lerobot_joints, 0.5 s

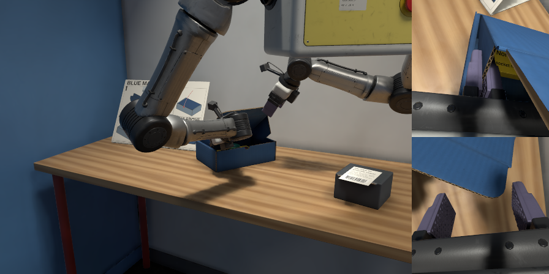R joints 35 22 -64 116 20 -82 20, 447 0 212, 49 30 -82, 73 -65 20, 75. L joints 13 34 -60 106 -37 -76 95, 456 206 106, 85 30 -44, 36 -93 7, 2. Torso joints 501. Camera -689 383 437, 96 -13 -27, -14 -99 -2
{"right_j1.pos": 35.0, "right_j2.pos": 22.1, "right_j3.pos": -64.1, "right_j4.pos": 116.3, "right_j5.pos": 20.3, "right_j6.pos": -82.0, "right_j7.pos": 20.0, "right_grip.pos": 80, "left_j1.pos": 13.0, "left_j2.pos": 33.6, "left_j3.pos": -59.7, "left_j4.pos": 106.4, "left_j5.pos": -36.8, "left_j6.pos": -76.3, "left_j7.pos": 94.5, "left_grip.pos": 2, "t1.pos": 501.2}

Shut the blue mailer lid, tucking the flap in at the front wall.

{"right_j1.pos": 52.5, "right_j2.pos": 8.1, "right_j3.pos": -68.2, "right_j4.pos": 97.7, "right_j5.pos": 43.9, "right_j6.pos": -99.3, "right_j7.pos": -1.4, "right_grip.pos": 100, "left_j1.pos": 12.9, "left_j2.pos": 33.6, "left_j3.pos": -59.7, "left_j4.pos": 106.5, "left_j5.pos": -36.5, "left_j6.pos": -76.3, "left_j7.pos": 94.5, "left_grip.pos": 0, "t1.pos": 501.0}
